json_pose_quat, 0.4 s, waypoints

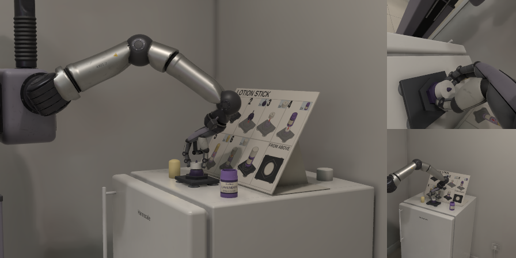R 440 -341 57, 0 0 -100, -45 89 0, 32, tips 13 17 105, 20 61 105, 6 61 105, -8 34 55. Base. Camera -403 -1760 320, 50 86 -10, 86 -51 0
{"arm": {"position": [0.440, -0.341, 0.057], "rotation": [0.002, 0.232, -0.973, 0.000], "gripper": 0.032, "thumb": [0.013, 0.017, 0.105], "index": [0.020, 0.061, 0.105], "middle": [0.006, 0.061, 0.105], "ring": [-0.008, 0.034, 0.055]}, "base": [0.000, 0.000, 0.000]}

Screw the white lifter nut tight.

{"arm": {"position": [0.440, -0.340, 0.055], "rotation": [0.001, -0.062, -0.998, 0.000], "gripper": 0.015, "thumb": [0.013, 0.025, 0.103], "index": [0.020, 0.058, 0.105], "middle": [0.006, 0.059, 0.105], "ring": [-0.008, 0.034, 0.053]}}
